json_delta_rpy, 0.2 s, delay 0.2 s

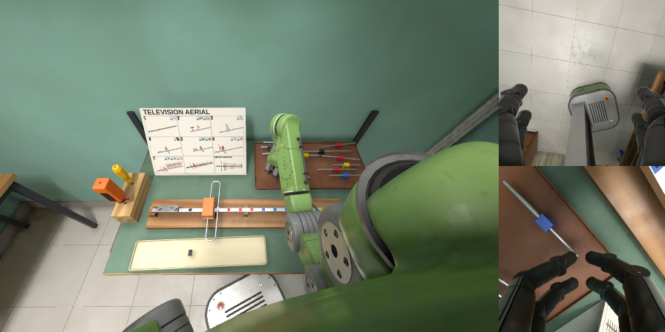R 452 -319 87, 0 0 -100, -43 90 0, 9, tips 18 -13 147, 18 12 146, -18 13 147, -18 -12 146. L 19 541 135, 0 0 -100, 96 -28 0, 126, tips 18 74 147, 18 -74 147, -18 -74 147, -18 74 147. Base. Head -25 55. Camera 97 -30 764, 52 -24 -82, -42 -91 0

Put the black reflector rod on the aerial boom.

{"right": {"position": {"x": 3.7, "y": -38.3, "z": -2.9}, "rotation": {"roll": 0.2, "pitch": -0.4, "yaw": -16.2}, "grip": 0.08}, "left": {"position": {"x": 0.2, "y": -0.3, "z": 0.2}}}
